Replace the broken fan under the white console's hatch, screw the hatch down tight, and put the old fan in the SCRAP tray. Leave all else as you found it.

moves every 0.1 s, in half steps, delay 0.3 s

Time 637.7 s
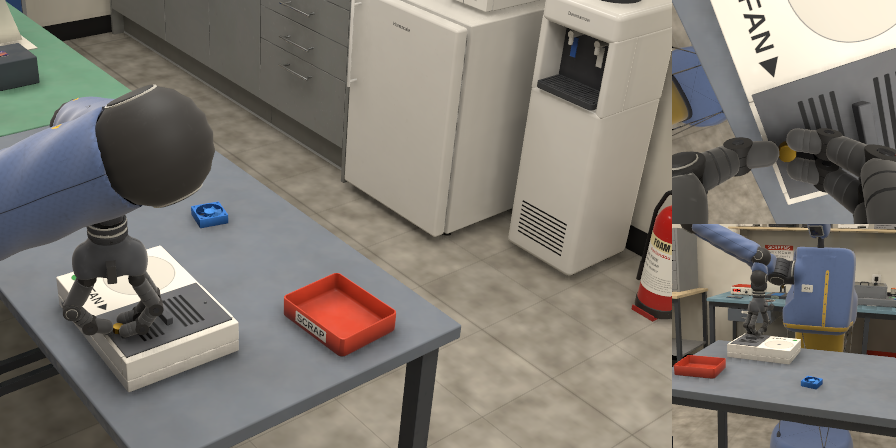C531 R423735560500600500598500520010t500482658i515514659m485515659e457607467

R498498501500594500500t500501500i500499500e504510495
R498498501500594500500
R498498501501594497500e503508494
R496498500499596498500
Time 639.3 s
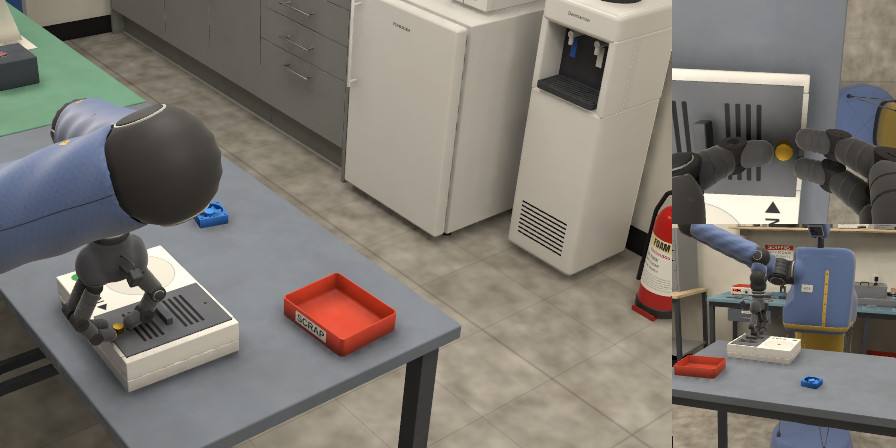C531 R423735560500600501414501450019t500479659i515520660m485520660e459611466

R497498499500594500500
R497496499500594500500e503508494
R497498499500594500500
R496498500499594498500e503506498
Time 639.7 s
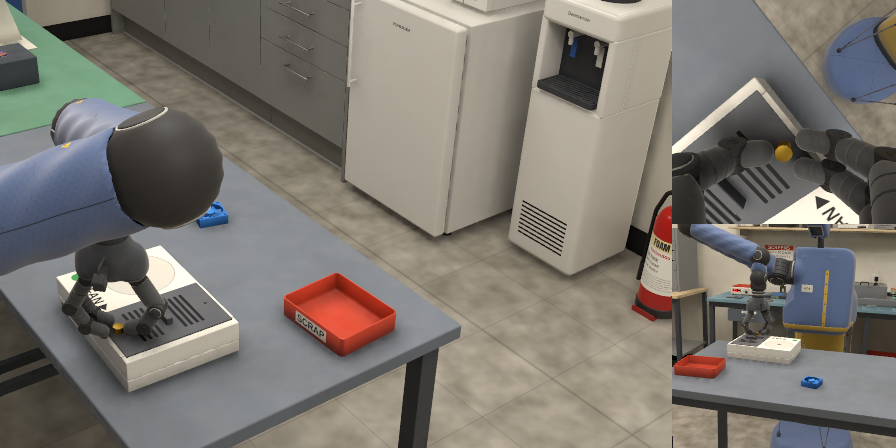C531 R423735560500600500400500510019t500479659i515520660m485520660e460612466

R496498500499594498500
R496496500502594499500e500506493
R497496499502594499500
R497498499500596500500e503508494
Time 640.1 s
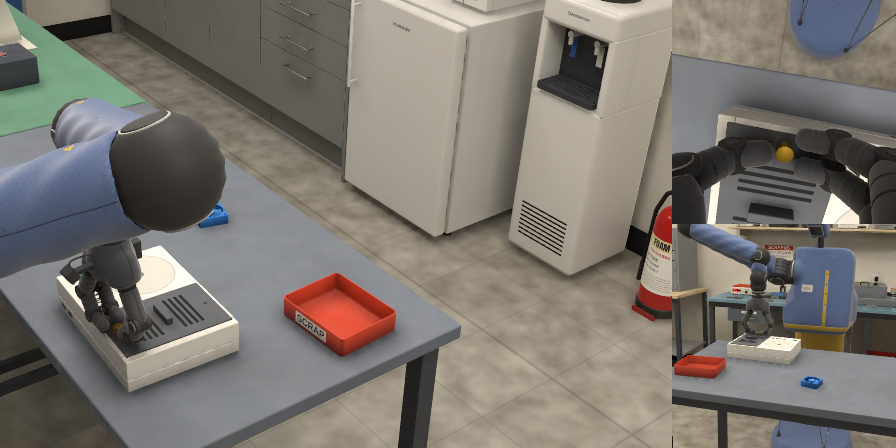C531 R423736560500600500438501578019t500479659i515520660m485520660e460613466

R497498502500594500500
R497498502500594500500e502510496
R496500500500594500500
R495500499499592498500e504510495
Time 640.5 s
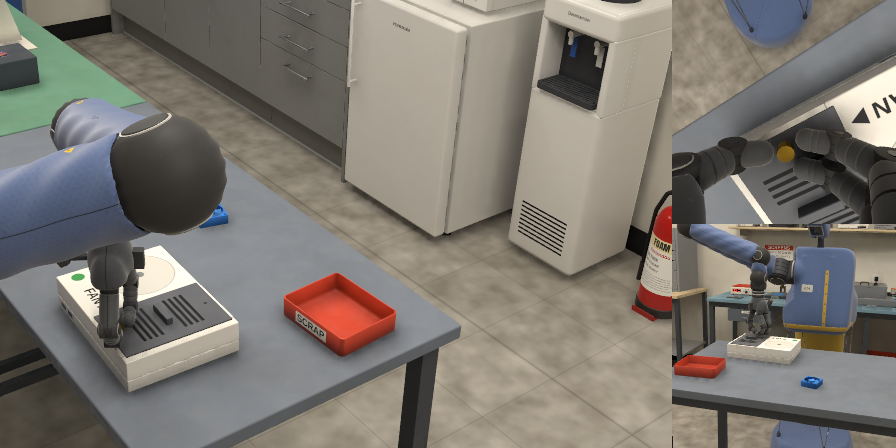C531 R423735560500600500503500600019t500479659i515520660m485520660e460613466

R496498500499564498500
R497496502502526499500
hold
hold
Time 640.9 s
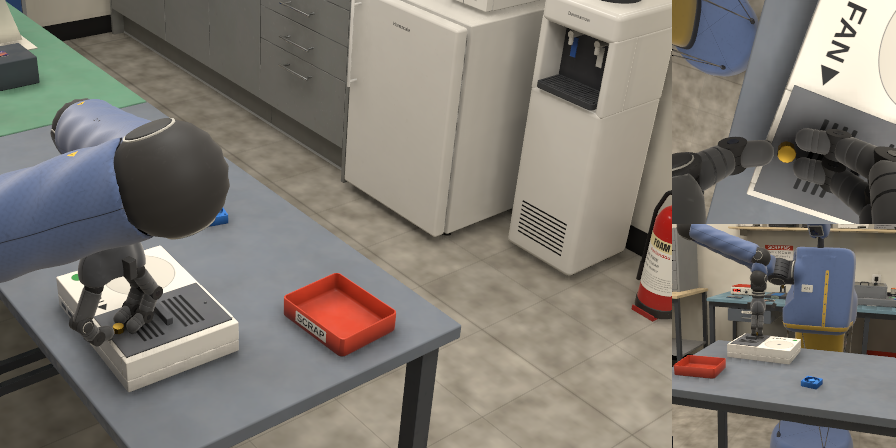C531 R423736560500600499565501576019t500479659i515520660m485520660e461615466

Rt500505500i500495500m500495500
hold
Ri500495500m500495500
R497498499500498500500t500500499i500495500m500495500
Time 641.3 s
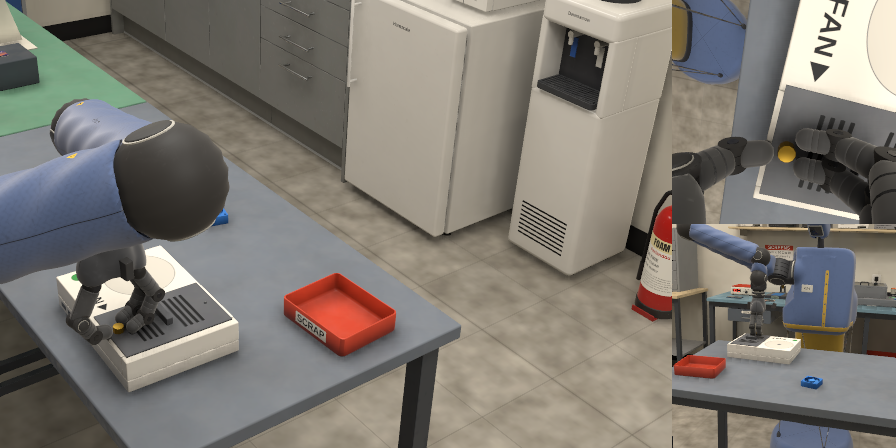C531 R423736560500600500569500573019t500479659i515520660m485520660e461615465

Rt500498500i500495500m500495500
R498498501499498498500i500495500m500494500
R498498501499494498500t500499500i500499500m500499499
R496498500500490500500t500503499i500499499m500498498
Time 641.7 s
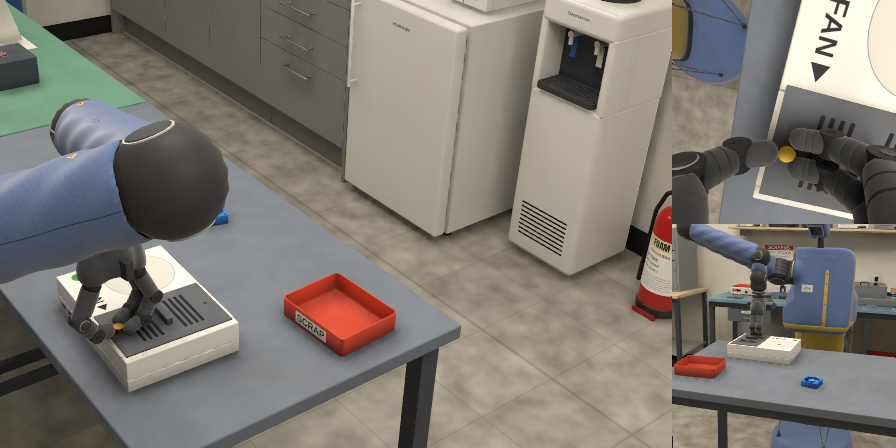C531 R423736560500600500568500573009t500482658i515514660m485514661e461615465

R495498499500480500500t500506497i500497498m500497497
R497496499500464500500t500508496i500495497m500495497e499498494
R498496501500438500500t500505497
R498496501500418500500m500495497e499498494
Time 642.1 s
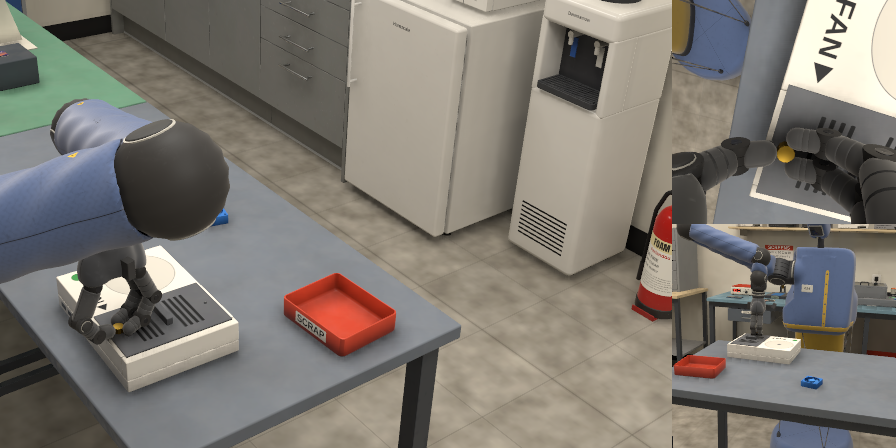C531 R423736560500600500564500577007t500482658i515512660m485512660e461615466

R498496501500408500500t500505497
R498496501500404500500t500506497i500496498m500494497e496500498
R498496501498404501500t500507497
R497496502498406501500e498498497
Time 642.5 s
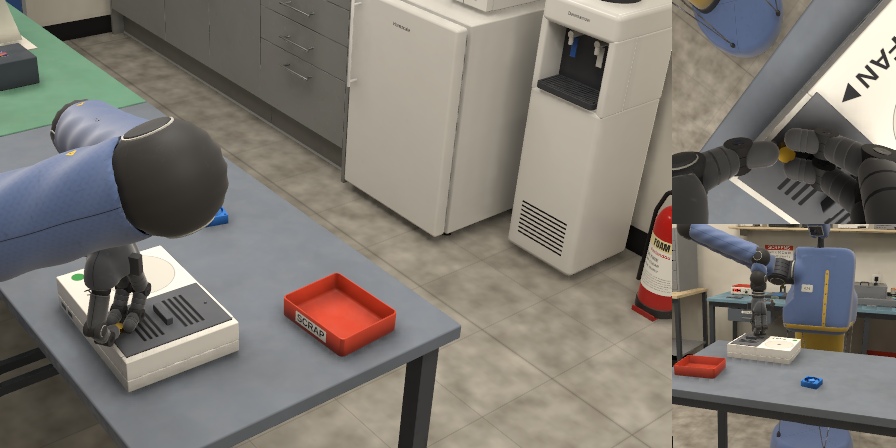C531 R423736560500600500520500598004t500484658i515510659m485511659e461614465

R497496502500406500500
R497496502500404500500e500498496
R497496502500404500500
R495496503500406500500e498498497
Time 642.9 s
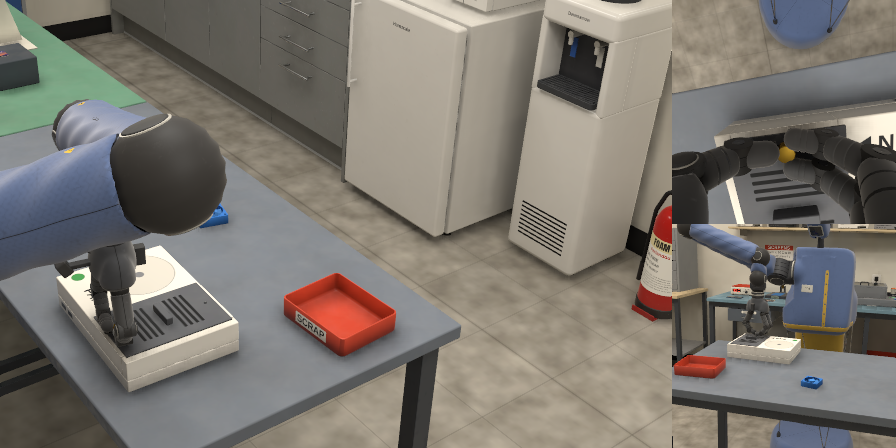C531 R423736560500600500451500587003t500484658i515509659m485510659e460613465

R495496503500404500500
R494496501500406500500e498498497
R494496501500406500500
R494496501499404498500e501498497
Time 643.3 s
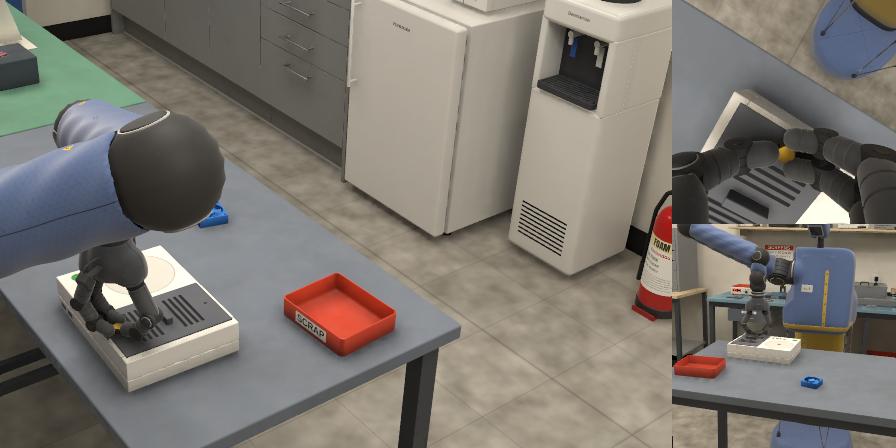C531 R424736560500600500406500534003t500484658i515509659m485510659e460612465

R494498501500404500500
R494496501500406500500e498498497
R494496501500404500500
R493498500499404498500e498498501
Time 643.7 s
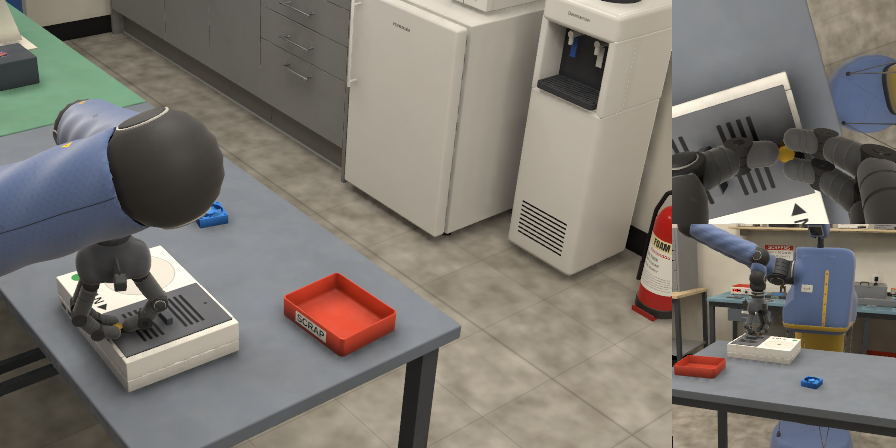C531 R424736560500600500406500465003t500484658i515509659m485510659e460612466

R493498500500406500500
R493496500500406500500e498498497
R493498500500406500500
R493498500500404500500e497496499
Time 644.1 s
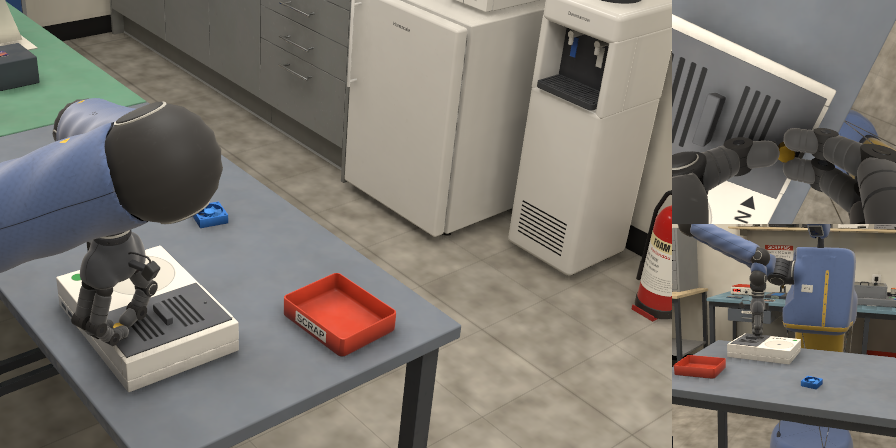C531 R424736561500600500452500412003t500484658i515509659m485510659e459610466

R495496499498406501500
R495496499500406500500
R495498499500404500500i500497499e500500496
R494498497500404500500
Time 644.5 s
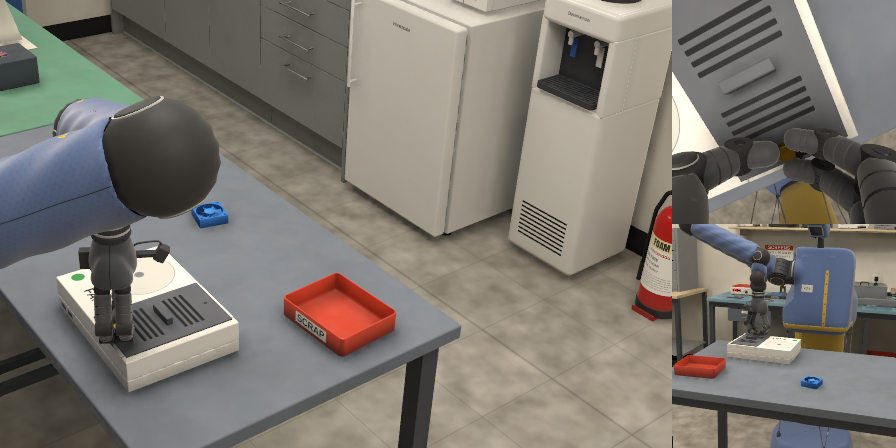C531 R423736561499600500520500402003t500484658i515509659m485510659e459609466

R495496499500404500500e498498497
R496498498500404500500
R496498498500406500500e498496497
R496498498500406500500
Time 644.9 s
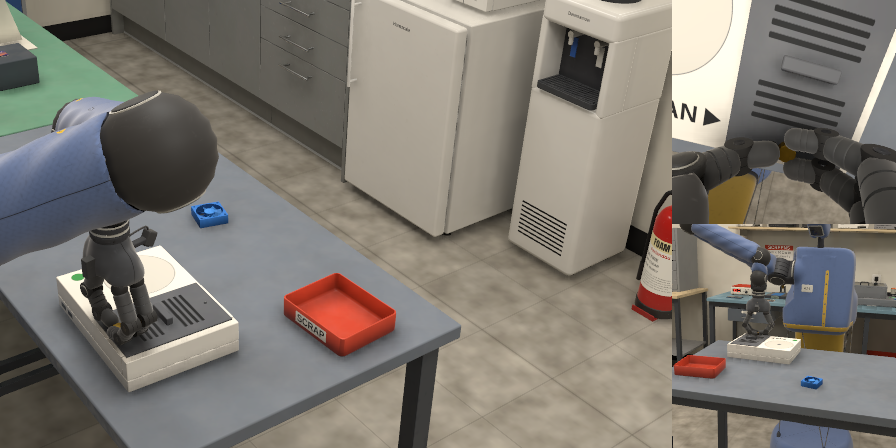C531 R423736561500600500574500432003t500484658i515510659m485510660e458608467

R497498499500406500500
R497498499498408501500e498498497
R497498499498436501500
hold
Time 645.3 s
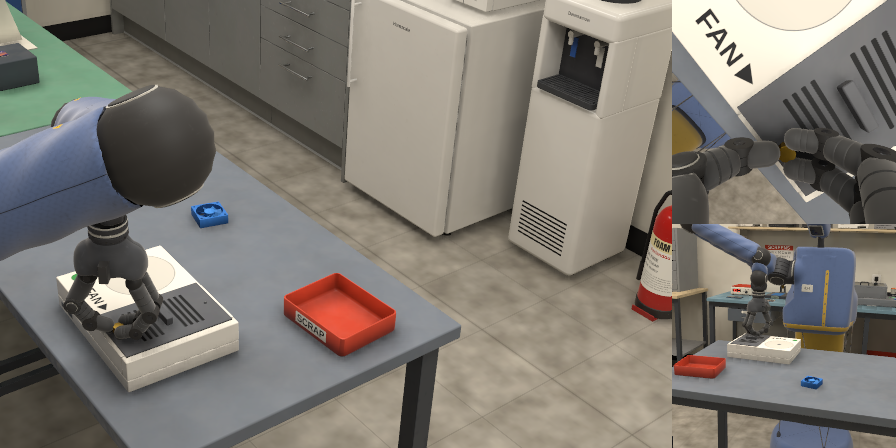C531 R423736560500600500600500505003t500485658i515510659m485511660e458607467

R498498501500496500500
hold
Rt500506497m500495498
R498496501500502500500t500502499i500499500m500498499
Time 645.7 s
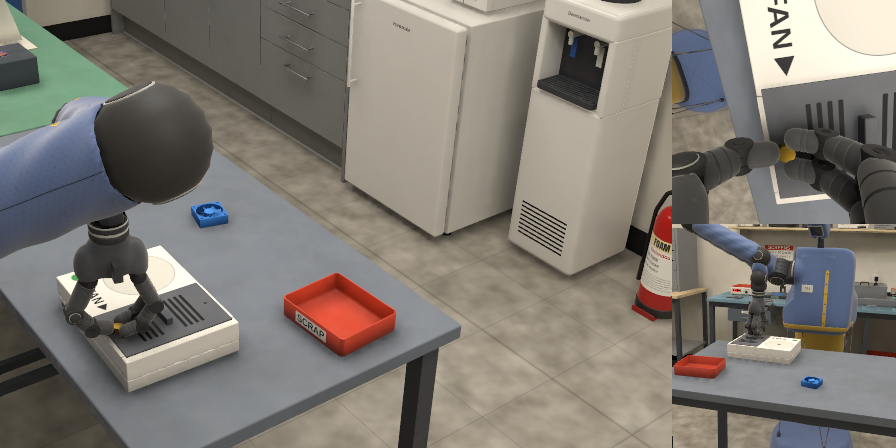C531 R423736560499600499591501542003t500485658i515509659m485511660e457606468

R498496501500504500500t500499500i500501500m500501500
R497496502500514500500t500498500i500502500m500502500
R497496502499528498500t500497500i500503500m500503500
R497496502501552497500t500496500i500505500m500504500e502504496
R497498502502578499500t500495500i500509500m500507500
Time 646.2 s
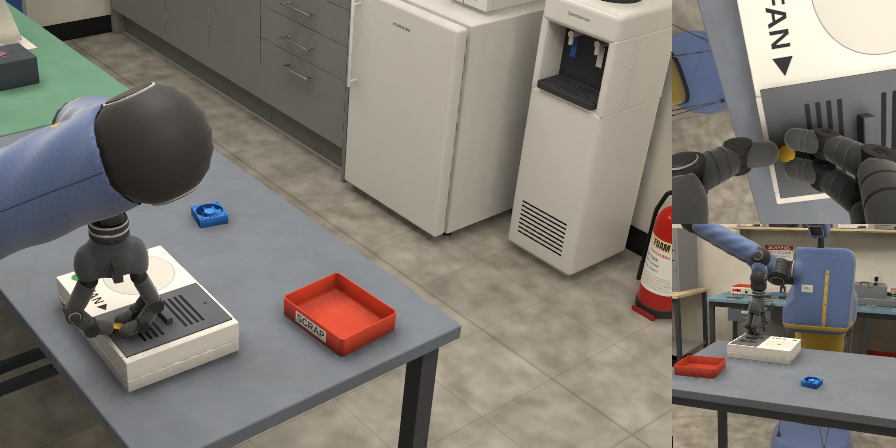C531 R423736560499600500592501539005t500483658i515510659m485512660e457606467

R497498499500594500500t500497500m500508500e504510491
R497498499500596500500t500499500m500505500
R497498502500594500500t500501500i500502501m500501500e503508494
R498498501500594500500
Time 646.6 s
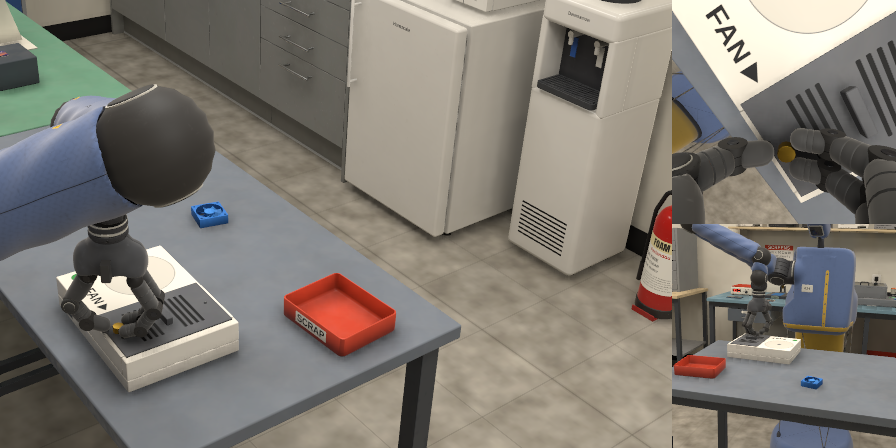C531 R423735560500600500600500494016t500478658i515517659m485517660e457607467

R498496501499596498500
R498498501501596497500e504510495
R498498501502596499500
R497496499500596500500e502508492
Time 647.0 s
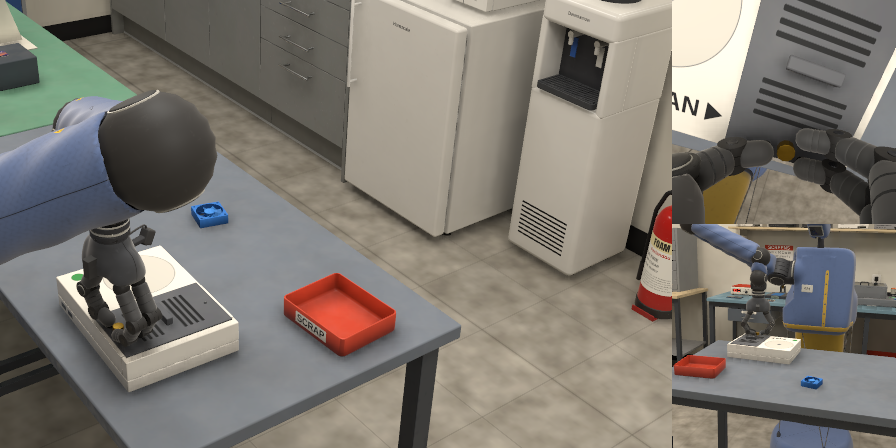C531 R423735560499600500572500430019t500479658i515520660m485520660e458608467

R497498499500596500500
R498498501499594498500e504508495
R498498501499596498500
R498496501500596500500e502508492
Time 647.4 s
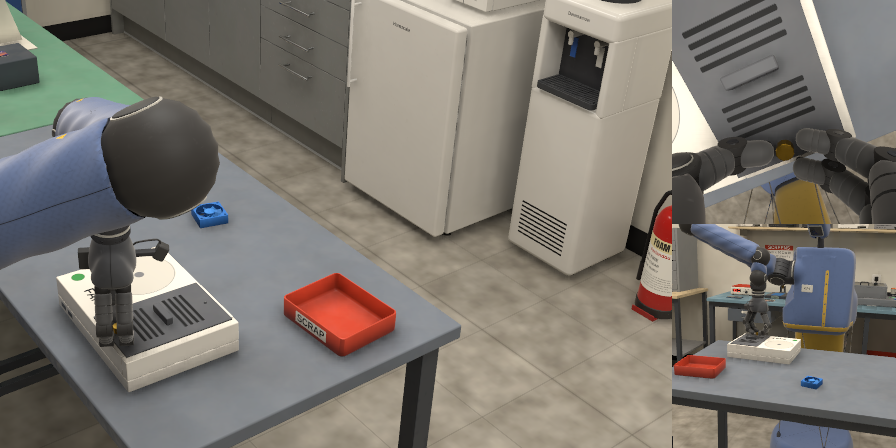C531 R423735560499600500509500400019t500479658i515520660m485520660e458609466

R497498499502596499500
R496498498502594499500e502508492
R497498499500594500500
R498496501500594500500
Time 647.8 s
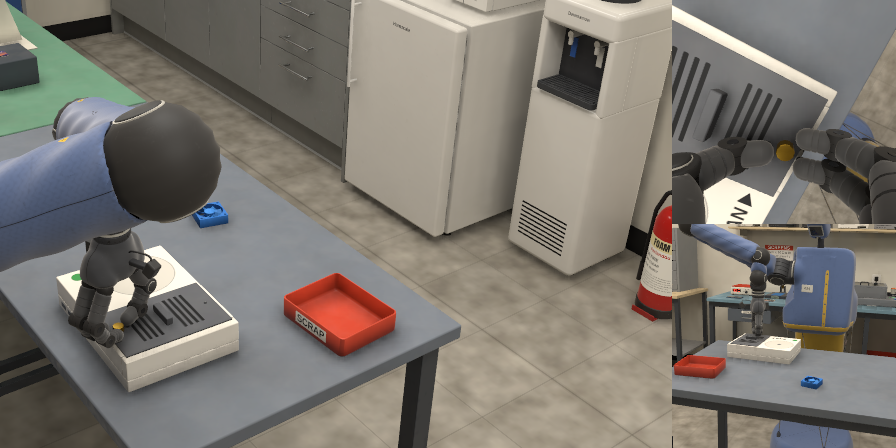C531 R423735560499600500441500419019t500479658i515520660m485520660e459610466

R497498499499596498500e502508496
R496498498499596498500
R497496499500596500500e500506496
R497498499500594500500
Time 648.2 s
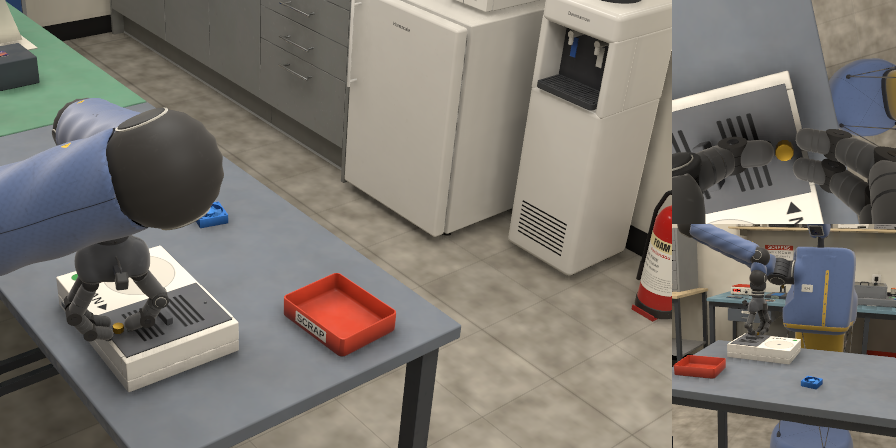C531 R423735560500600501405500468019t500479658i515520660m485520660e460612465

R497498499500596500500e503508494
R496498500502596499500
R496496500501596497500e503508494
R496498500500596500500
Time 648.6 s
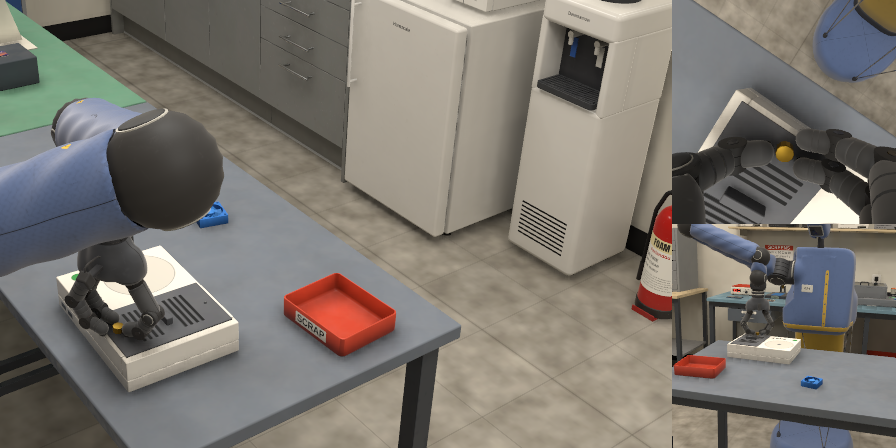C531 R423735560500600500411500546019t500479658i515520660m485520660e460612465

R497496502500596500500e502506496
R496498500500596500500
R496498500500596500500e501506497
R496498500500594500500
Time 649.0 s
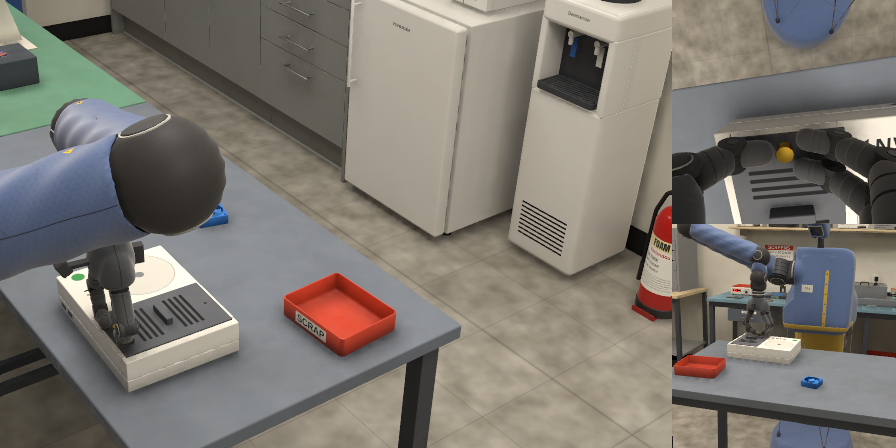C531 R423735560500600500464500593019t500479658i515520660m485520660e460614465

R496498500499594498500
R496500500499594498500e505510497
R497500502502570499500
R498496501502532499500
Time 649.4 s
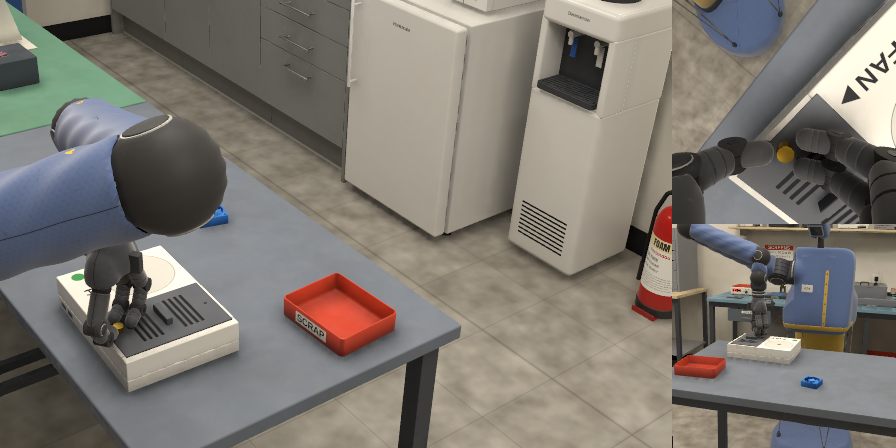C531 R423735560500600500534500594019t500479658i515520660m485520660e461614465

R497496499
hold
Rt500501500i500499500m500499500
Rt500505500i500495500m500495500
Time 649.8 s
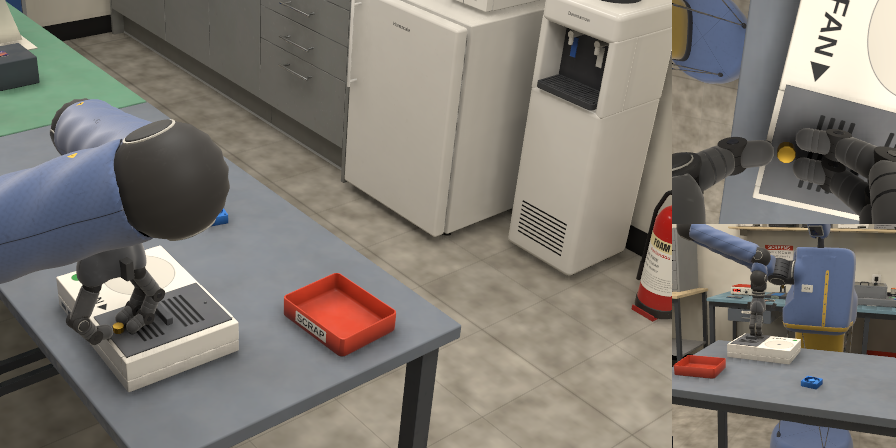C531 R423736560500600500569500573019t500479658i515520660m485520660e461615465

Ri500495500
Rt500504500i500495500m500495500
Rt500498500i500495500m500495500
R498498501500498500500t500498500i500495500m500495500
Ri500495500m500500499
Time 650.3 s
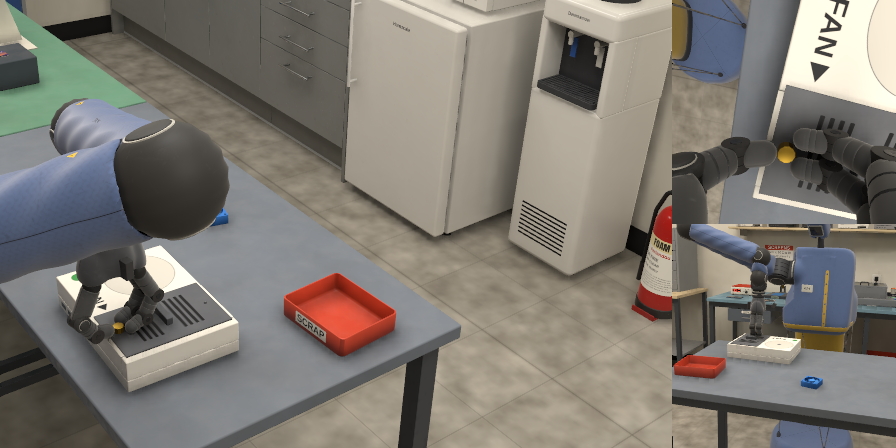C531 R423736560500600500568500573012t500482658i515517660m485516660e461615466

R496498500500496500500i500495500m500501500
R496498500500492500500t500502499i500499499m500498499
R497498499500484500500t500504498i500498498m500496499
R497498499500472500500t500506497i500497497m500494498e498498497
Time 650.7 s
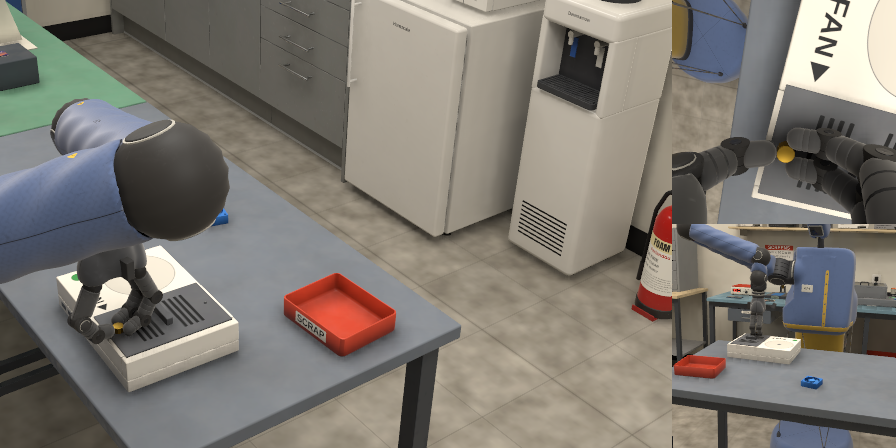C531 R423736560500600500568500574008t500481659i515511660m485513660e461615465

R497496499500450500500
R497496499500426500500i500496498
R497498499500410500500t500506497i500496498m500495497e498502497
R498496501499406498500
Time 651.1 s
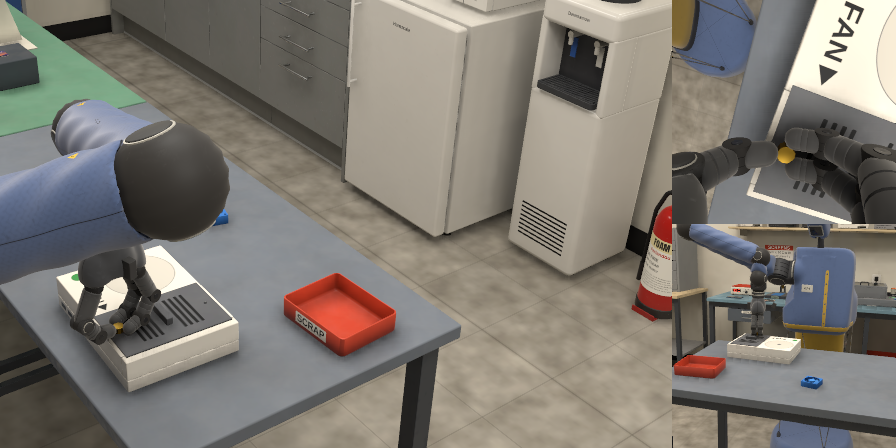C531 R423736560500600500558500582005t500483658i515510660m485512660e461615466

R498496501499406498500t500507497i500496498m500493497e498498497
R498496501500404500500
R498496501498404501500i500496499e500500496
R497498502498406501500
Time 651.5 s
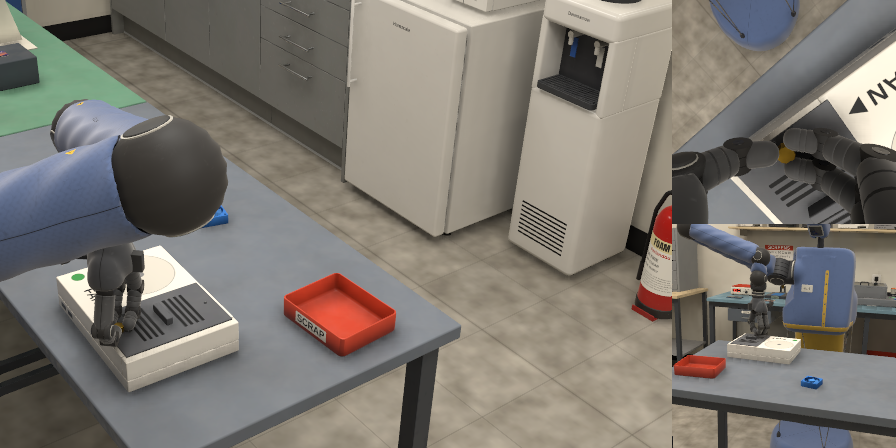C531 R423736560500600500500500600004t500484658i515509659m485511660e461614466

R497496502500406500500e498496497
R497496502500406500500
R497498502500404500500e498500497
R497498502500406500500
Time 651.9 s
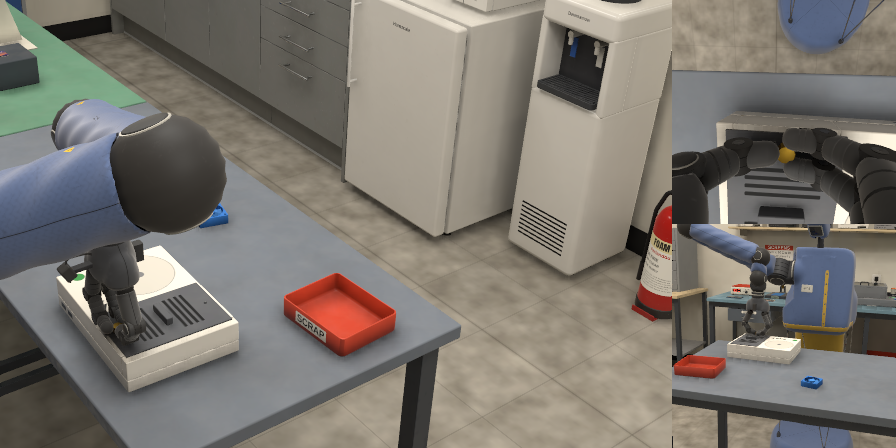C531 R423736560500600500434500576003t500484658i515508659m485511660e460613466

R497498502500406500500e500500496
R495498503500406500500
R495498503500406500500e499498498
R494498501500404500500
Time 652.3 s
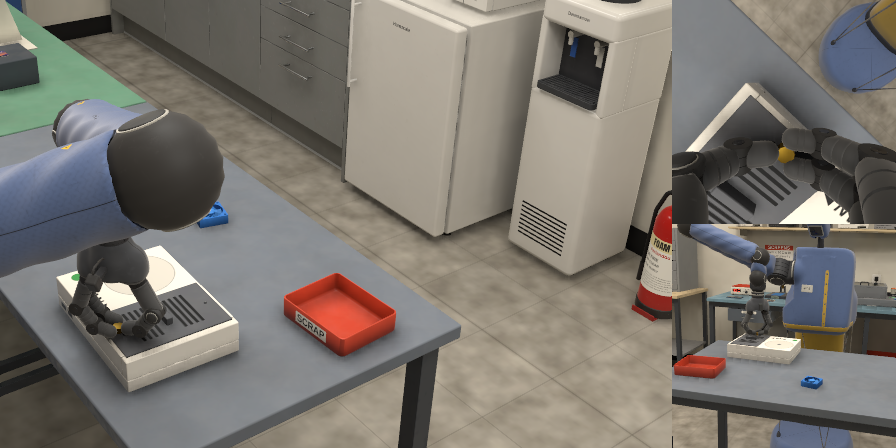C531 R424736560500600501401500515003t500484658i515507659m485510660e460612465

R494498501499404498500
R494498501500406500500e498498497
R494498501500406500500i500498499
R494498501500406500500
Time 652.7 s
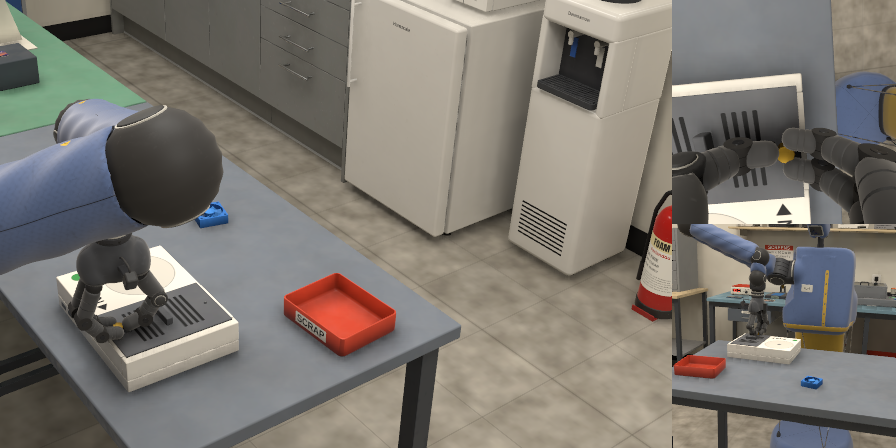C531 R424736560500600501415500447003t500484658i515507659m485510660e459611465

R494498501500406500500e499500498
R493498500500406500500
R493498500500406500500e497496499
R493498500500406500500
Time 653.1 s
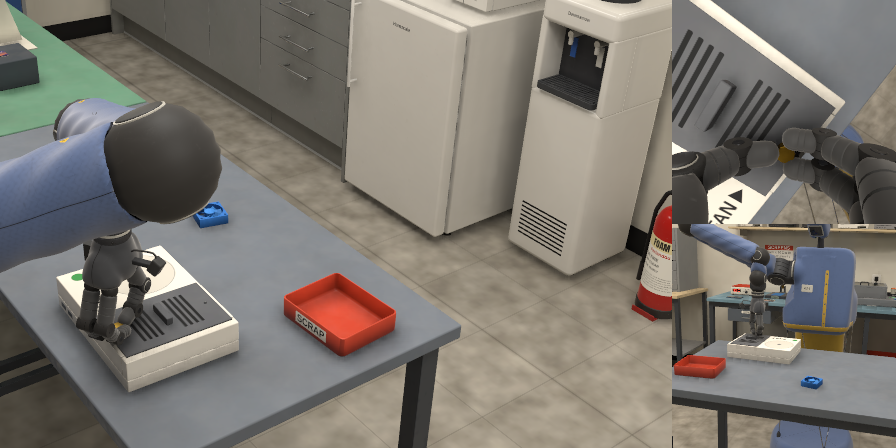C531 R424736561499600500470500405003t500484658i515508659m485510660e459610466

R495498499500404500500
R495498499500404500500e498498497
R495498499500406500500
R495498499500406500500
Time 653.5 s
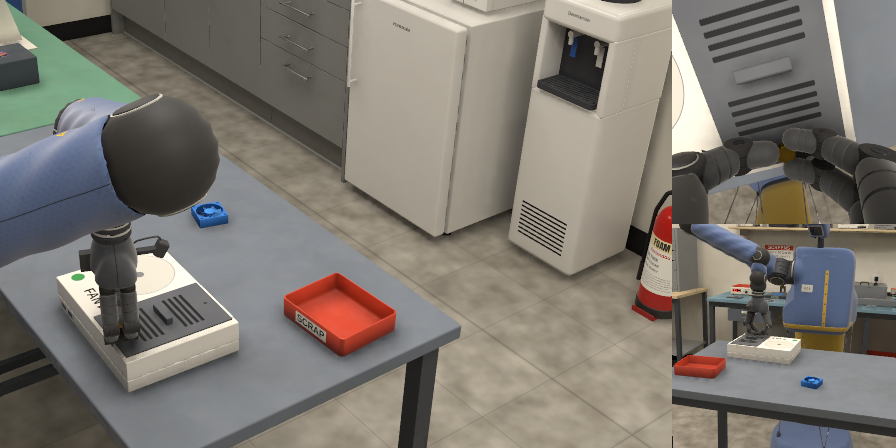C531 R423736561499600500539501408003t500484658i515508659m485511660e458609467

R496498498500404500500e497500499
R496498498500404500500
R495498499500404500500e497498499
R497498499500406500500
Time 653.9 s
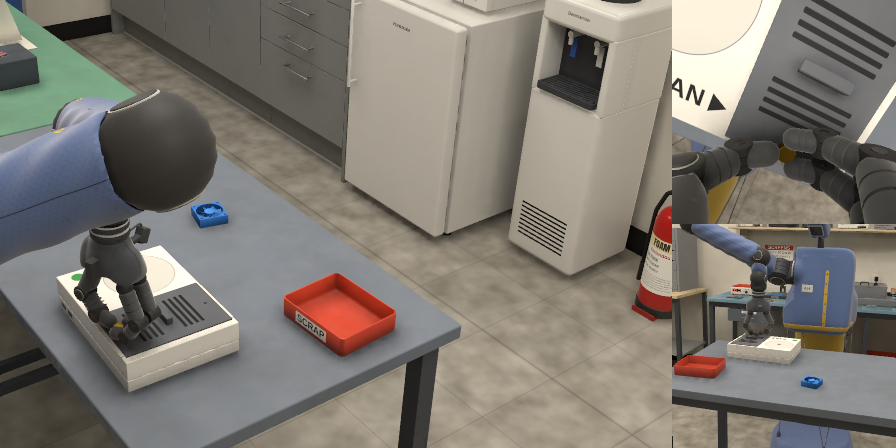C531 R423736561499600500589501455003t500484658i515508659m485511660e458608467

R497498499500424500500
R497498499500460500500i500498500m500493496
hold
hold
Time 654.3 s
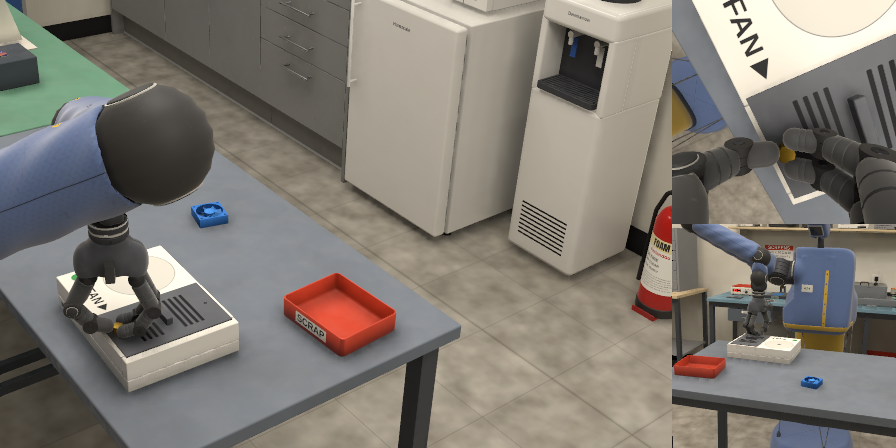C531 R423736560500600500597500525003t500484658i515508659m485511660e457606467

R497498502500502500500t500505497m500494496
R497498502500506500500t500502499i500499500m500498499e499498498
R497496502500518500500t500499500i500501500m500501500
R497496502499532498500t500498500i500502500m500502500
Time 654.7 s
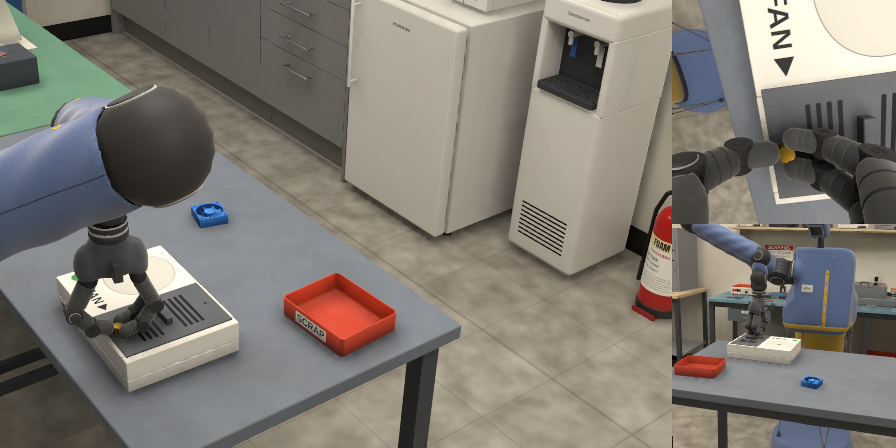C531 R423736560500600500591500542003t500484658i515508660m485511660e457607467

R498496501499558498500t500497500i500504500m500503500
R498496501500582500500t500496500i500505500m500503500e502510492
R498498501500592500500t500494500i500511500m500507499
R498498501500594500500t500497500i500510500e505510493
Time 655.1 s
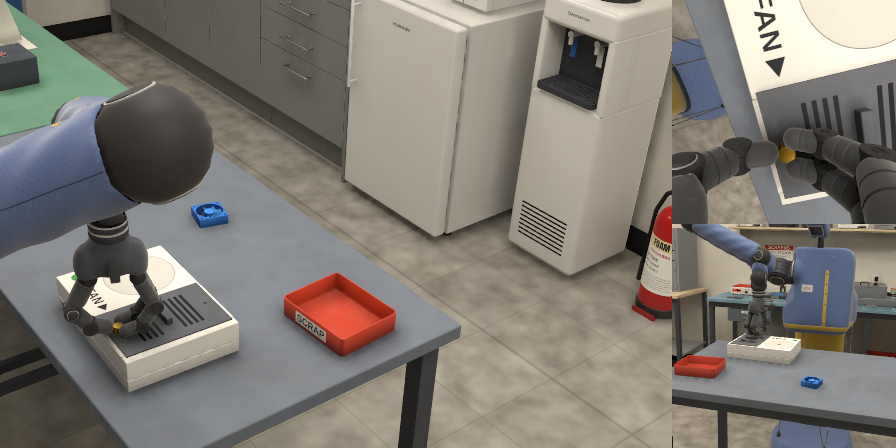C531 R423735560500600500594500533005t500483658i515509660m485512660e457606468

R497498502502596499500t500500501i500506500m500504500
R497498502501596497500t500501500e505510493
R497498499499596498500t500501500
R498496501500596500500e502508492
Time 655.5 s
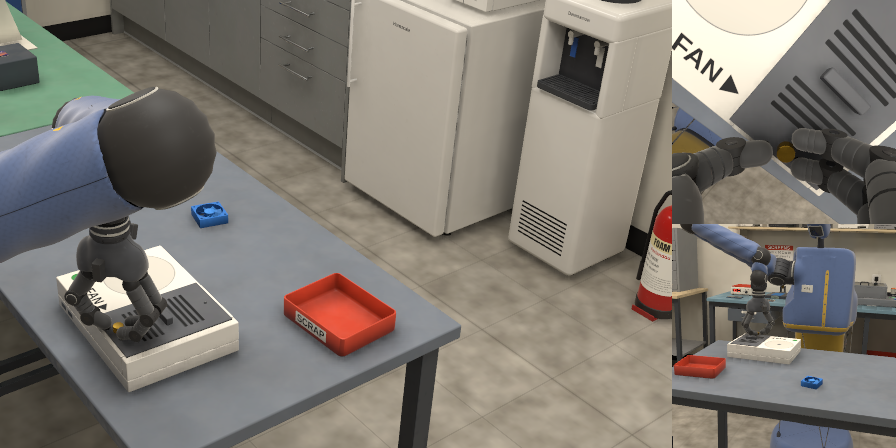C531 R423735560499600499594501465019t500477658i515518660m485519660e458607467

R498498501500596500500
R497498499500596500500e504508491
R497498499501594497500
R499496498501596497500
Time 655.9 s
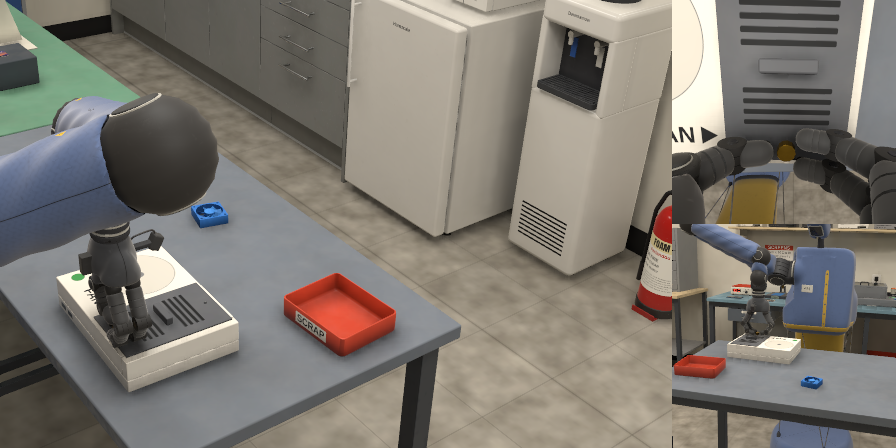C531 R423735561499600500548500412019t500478658i515520660m485520660e458609467

R499498498500596500500e503510489
R498498501500596500500
R498498501500594500500
R497498499500594500500e502508492
